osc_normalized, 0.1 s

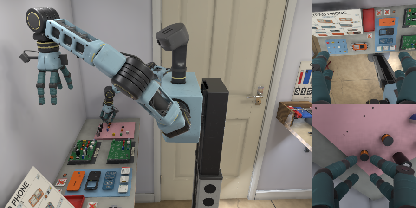R 512 -470 30, 16 -11 -98, 56 83 0, 20, tips 19 -18 131, 19 18 131, -19 18 131, -19 -18 131. L 454 295 534, 0 0 -100, 0 -100 0, 112, tips 19 66 131, 19 -66 131, -19 -66 131, -19 66 131. Base. Camera 103 998 813, 4 -91 -41, -100 -5 0

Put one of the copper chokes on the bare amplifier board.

[0.000, 0.000, 0.000, 0.000, 0.000, 0.000, 0.64, 0.000, 0.000, 0.000, 0.000, 0.000, 0.000, 0.000, 0.000, 0.000, 0.000, 0.000, 0.000, 0.000, 0.000, 0.000, 0.000, 0.000, 0.000, -1.00, 0.000, 0.000, 0.000, 0.000, 0.000, 0.000, 0.000, 0.000, 0.000, 0.000, 0.000, 0.000, 0.000, 0.000, 0.000]
